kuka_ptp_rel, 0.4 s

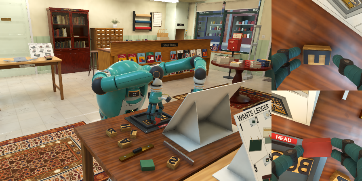R joints 115 57 -61 80 -88 104 -60, 596 -171 83, 6 0 -100, 34 -94 2, 45, tips 0 -31 145, 12 32 147, -12 32 147. L joints 130 67 -95 93 -72 82 -11, 555 193 32, 1 -1 -100, 47 -88 1, 55, tips 0 37 145, 12 -36 147, -12 -36 147. Torso joints 368. Base. Camera 1309 -785 529, -79 54 -30, 56 83 2

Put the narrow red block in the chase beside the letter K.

R: PTP_REL {A1 2.32, A2 -5.14, A3 -1.39, A4 11.81, A5 -0.65, A6 -2.43, A7 -17.45}
R: GRIP(30.9)
L: PTP_REL {A1 -0.37, A2 -0.04, A3 -0.08, A4 0.18, A5 -0.25, A6 -0.39, A7 0.12}
L: GRIP(32.9)
L: SET_thumb({thumb_x 0.0, thumb_y -5.4, thumb_z 0.1})
L: SET_index({index_x 0.0, index_y 5.2, index_z 0.1})
L: SET_middle({middle_x 0.0, middle_y 5.2, middle_z 0.1})
